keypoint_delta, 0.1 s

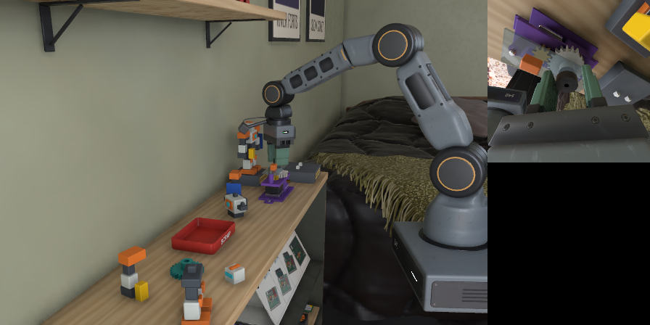R 93 314 1245, -1 100 -1, -35 0 94, 37. Camera 414, 0 25 97, 100 2 0

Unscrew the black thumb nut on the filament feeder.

R501500500472500498527501504
